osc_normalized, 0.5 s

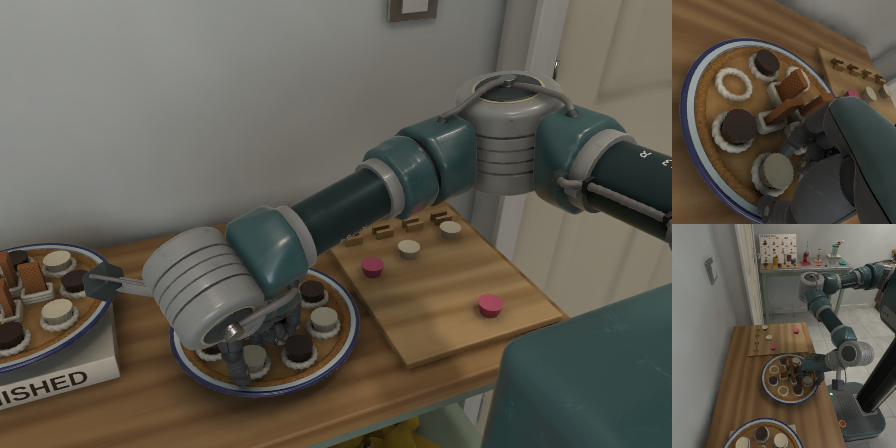R 445 137 51, 2 -2 -100, 82 -57 3, 24, tips 15 20 124, 15 74 126, 6 43 74, -10 40 66, -22 39 60. Base. Camera 0 232 528, 76 -33 -56, -40 -92 0

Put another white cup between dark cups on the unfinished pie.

[0.006, -0.014, 0.253, -0.003, -0.002, -0.014, 0.29, 0.001, -0.040, 0.005, 0.000, 0.030, 0.000, 0.000, 0.000, 0.000, 0.000, 0.000, 0.000, 0.000, 0.000, 0.000, 0.000, 0.000, 0.000]
